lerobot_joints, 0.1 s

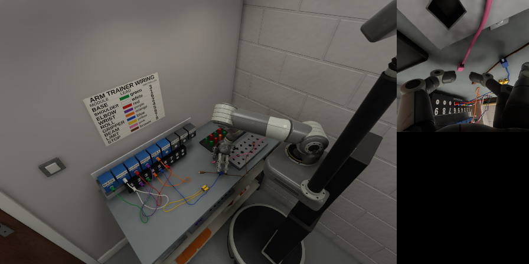R joints -39 76 -43 118 -41 -82 -35, 510 109 31, 15 48 -86, -89 45 10, 26, tips 0 -26 157, 30 125 157, 0 23 160, -30 124 157. Torso joints 965. Base. Camera -53 759 1084, 56 -49 -67, -68 -74 -2
{"j1.pos": -38.7, "j2.pos": 75.7, "j3.pos": -42.7, "j4.pos": 118.1, "j5.pos": -40.6, "j6.pos": -82.4, "j7.pos": -34.6, "grip.pos": 17, "thumb_x.pos": 0.0, "thumb_y.pos": -26.0, "thumb_z.pos": 157.4, "index_x.pos": 30.3, "index_y.pos": 125.0, "index_z.pos": 156.6, "middle_x.pos": 0.0, "middle_y.pos": 23.4, "middle_z.pos": 160.1, "ring_x.pos": -30.3, "ring_y.pos": 124.5, "ring_z.pos": 156.9, "t1.pos": 964.6, "forward.pos": 0.0, "left.pos": 0.0, "turn_left.pos": 0.0}

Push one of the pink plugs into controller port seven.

{"j1.pos": -38.8, "j2.pos": 78.8, "j3.pos": -41.9, "j4.pos": 115.8, "j5.pos": -38.7, "j6.pos": -82.5, "j7.pos": -35.7, "grip.pos": 17, "thumb_x.pos": 0.0, "thumb_y.pos": -25.9, "thumb_z.pos": 157.5, "index_x.pos": 30.3, "index_y.pos": 125.0, "index_z.pos": 156.7, "middle_x.pos": 0.0, "middle_y.pos": 23.3, "middle_z.pos": 160.1, "ring_x.pos": -30.3, "ring_y.pos": 124.2, "ring_z.pos": 157.2, "t1.pos": 965.2, "forward.pos": 0.2, "left.pos": 0.0, "turn_left.pos": 0.0}
